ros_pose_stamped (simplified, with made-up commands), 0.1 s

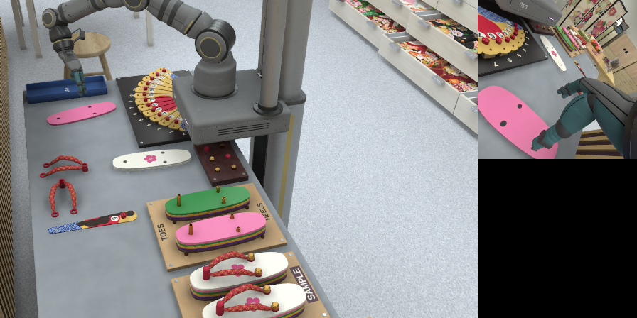R 465 -183 102, 0 1 -100, -23 97 1, 81, tips 12 -11 103, 18 88 104, 3 90 105. Base. Camera 495 1445 984, -28 -75 -60, -95 31 5
pose: {position: {x: 0.4648, y: -0.1829, z: 0.1016}, orientation: {x: -0.116, y: 0.993, z: 0.007, w: 0.000}}
gripper: {position: 0.0806}
thumb: {thumb_x: 0.0125, thumb_y: -0.0105, thumb_z: 0.1029}
index: {index_x: 0.0177, index_y: 0.0884, index_z: 0.1045}
middle: {middle_x: 0.0031, middle_y: 0.0900, middle_z: 0.1052}
base: {forward: 0.0000, left: 0.0000, turn_left: 0.000}

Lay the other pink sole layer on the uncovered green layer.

pose: {position: {x: 0.4643, y: -0.1838, z: 0.0888}, orientation: {x: -0.116, y: 0.993, z: 0.007, w: 0.000}}
thumb: {thumb_x: 0.0125, thumb_y: -0.0104, thumb_z: 0.1033}
index: {index_x: 0.0177, index_y: 0.0888, index_z: 0.1046}
middle: {middle_x: 0.0031, middle_y: 0.0902, middle_z: 0.1052}
base: {forward: -0.0001, left: 0.0002, turn_left: 0.000}
